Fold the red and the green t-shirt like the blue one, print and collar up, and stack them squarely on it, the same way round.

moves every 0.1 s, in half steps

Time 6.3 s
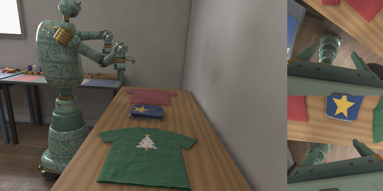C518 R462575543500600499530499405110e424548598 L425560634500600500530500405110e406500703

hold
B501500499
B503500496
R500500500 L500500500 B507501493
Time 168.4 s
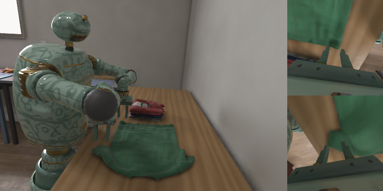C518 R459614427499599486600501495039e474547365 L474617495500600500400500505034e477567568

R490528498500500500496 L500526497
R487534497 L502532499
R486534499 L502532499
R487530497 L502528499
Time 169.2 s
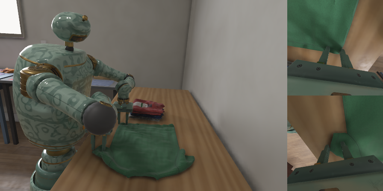C518 R456625426499599486600501495037e473557365 L474627495500600500400500505034e473576567

R500506500502500499496 L499506498
hold
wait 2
R497502500
R497502500498500501503
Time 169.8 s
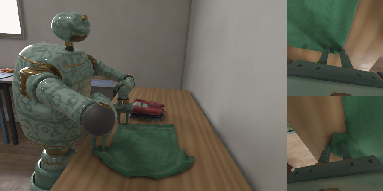C518 R455625426499599487600500494033e473558364 L474628495500600500400500505034e473576567

hold
R500500500500500500500
R500500500500500500497
R502502499 L500502500
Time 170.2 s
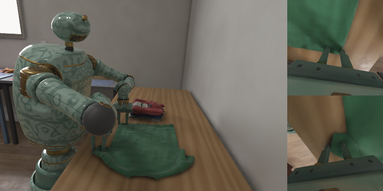C518 R455625426499599486600500494033e473557365 L474628495500600500400500505034e473576567

R503502500 L503504500
R504500499500500500497 L504504499500500500494
R507500499 L506504501
R507502499500500500493 L506504501501500502494
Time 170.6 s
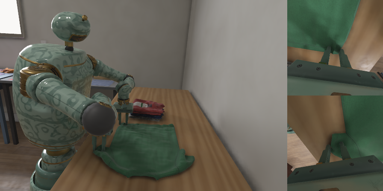C518 R456625426499599486600500494029e473557365 L475628495500600500400500506028e473576567

R506502501 L506502501
R506500501500500500495 L506502501500500500494
R507500499 L506504501
R507502499500500500494 L506504501500500500495
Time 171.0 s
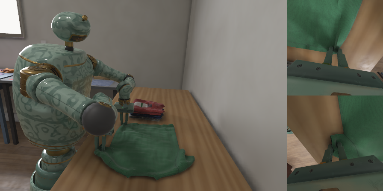C518 R457625426499599486600500494017e473557364 L476628495500600500400500506016e473576567

R507502499 L506502501
R506500501500500500496 L506502501500500500496
R507500499 L506504501
L504504499
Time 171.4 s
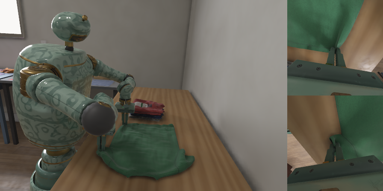C518 R459625426499599486600500495006e473557364 L477628495500600500400500506006e473576567

hold
hold
L501504502500500500495
hold
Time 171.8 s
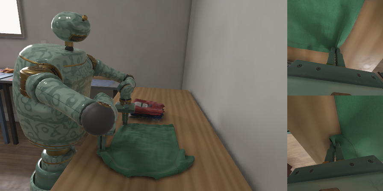C518 R459625426499599486600500495006e473557364 L478628494500600500400500506004e474576567

hold
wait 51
R503490500501500502500 L500498500500500503500
R503478500501500504500 L501494502501500504500
R506470501502500506500 L501490502502500506500
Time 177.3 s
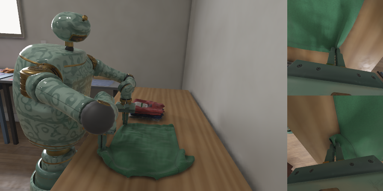C518 R459623426498599486600502494006e473555363 L478627495499600500400499506004e474576567

R508468501502500506500 L503486500501500507500
R513466500502500509500 L504484499499500508500
R518464500503500510500 L507484499499500508500
R526464500503502510500 L510484500500500510500
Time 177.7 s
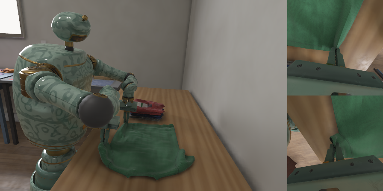C518 R462616426491599488600508495006e472549361 L479624495493600500400493506004e475573567

R530464499503502510500 L510484500500500510500
R536466499502500512500 L513484500502500512500
R540468498503500513500 L516484500502500512500
R547472498503502513500 L520486499502498512500
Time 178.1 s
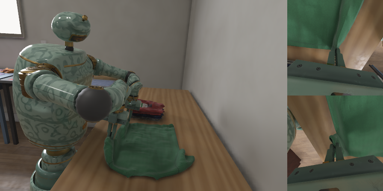C518 R470608426482598490598517494006e471544360 L482621495484599501401484506004e478569565

R551476497503502513500e501496502 L519488498500500513500
R554480497504500515500 L522488498500500513500
R556486498504502515500 L522490498500500513500
R556492498503502513500 L523492499501500514500
